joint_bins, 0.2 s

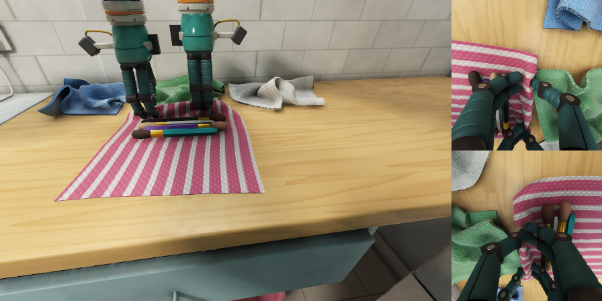R joints 89 20 -68 47 82 -89 -131, 582 -45 916, -1 0 -100, -99 10 1, 0, tips 0 -5 145, 12 6 146, -12 6 146. L joints 97 25 -92 49 -78 75 36, 597 65 903, 4 -1 -100, 99 -10 4, 15, tips 0 16 146, 12 -17 147, -12 -17 146. Torso joints 485. Base. Head -11 35. Camera 195 -17 1059, 80 -16 -57, -19 -98 0

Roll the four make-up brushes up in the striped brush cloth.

128 128 128 128 128 128 128 0 128 128 128 128 128 128 128 128 128 128 128 128 128 129 129 128 12 128 125 128 128 130 128 128 130 128 128 128 128 128 128 128
